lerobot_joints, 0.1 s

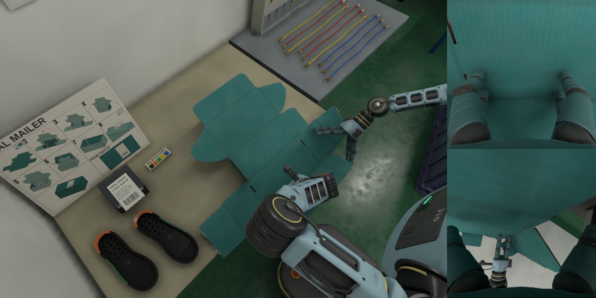R joints 53 77 -91 107 -45 36 -42, 390 -208 808, 14 76 -64, -84 -26 -49, 112, tips 18 -95 112, 19 95 113, -19 93 114, -19 -95 112. L joints 100 15 -131 117 -128 60 28, 411 47 810, 42 0 -91, 0 -100 0, 112, tips 18 66 131, 19 -66 131, -19 -66 131, -19 66 131. Torso joints 687. Base. Camera 325 432 1722, 35 -33 -88, -70 -72 -1
{"right_j1.pos": 53.0, "right_j2.pos": 77.3, "right_j3.pos": -91.1, "right_j4.pos": 106.6, "right_j5.pos": -45.1, "right_j6.pos": 35.9, "right_j7.pos": -41.9, "right_grip.pos": 100, "right_thumb_x.pos": 18.4, "right_thumb_y.pos": -94.8, "right_thumb_z.pos": 112.4, "right_index_x.pos": 18.6, "right_index_y.pos": 94.9, "right_index_z.pos": 112.6, "right_middle_x.pos": -18.6, "right_middle_y.pos": 93.3, "right_middle_z.pos": 113.6, "right_ring_x.pos": -18.6, "right_ring_y.pos": -94.8, "right_ring_z.pos": 112.5, "left_j1.pos": 99.6, "left_j2.pos": 14.8, "left_j3.pos": -130.8, "left_j4.pos": 116.8, "left_j5.pos": -127.8, "left_j6.pos": 60.4, "left_j7.pos": 27.6, "left_grip.pos": 100, "left_thumb_x.pos": 18.4, "left_thumb_y.pos": 66.4, "left_thumb_z.pos": 130.8, "left_index_x.pos": 18.6, "left_index_y.pos": -66.2, "left_index_z.pos": 131.0, "left_middle_x.pos": -18.6, "left_middle_y.pos": -66.3, "left_middle_z.pos": 131.2, "left_ring_x.pos": -18.6, "left_ring_y.pos": 66.3, "left_ring_z.pos": 131.0, "t1.pos": 687.3, "forward.pos": 0.0, "left.pos": 0.0, "turn_left.pos": 0.0}

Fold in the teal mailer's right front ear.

{"right_j1.pos": 53.1, "right_j2.pos": 76.3, "right_j3.pos": -91.4, "right_j4.pos": 106.9, "right_j5.pos": -45.9, "right_j6.pos": 34.4, "right_j7.pos": -40.2, "right_grip.pos": 100, "right_thumb_x.pos": 18.3, "right_thumb_y.pos": -94.8, "right_thumb_z.pos": 112.4, "right_index_x.pos": 18.6, "right_index_y.pos": 94.3, "right_index_z.pos": 112.1, "right_middle_x.pos": -18.6, "right_middle_y.pos": 94.2, "right_middle_z.pos": 112.1, "right_ring_x.pos": -18.6, "right_ring_y.pos": -95.2, "right_ring_z.pos": 111.8, "left_j1.pos": 99.1, "left_j2.pos": 14.8, "left_j3.pos": -131.1, "left_j4.pos": 116.1, "left_j5.pos": -127.9, "left_j6.pos": 59.7, "left_j7.pos": 27.3, "left_grip.pos": 91, "left_thumb_x.pos": 17.9, "left_thumb_y.pos": 65.1, "left_thumb_z.pos": 131.3, "left_index_x.pos": 18.6, "left_index_y.pos": -63.6, "left_index_z.pos": 132.0, "left_middle_x.pos": -18.6, "left_middle_y.pos": -63.9, "left_middle_z.pos": 132.5, "left_ring_x.pos": -18.6, "left_ring_y.pos": 66.1, "left_ring_z.pos": 131.4, "t1.pos": 686.8, "forward.pos": 0.1, "left.pos": 0.2, "turn_left.pos": 0.0}
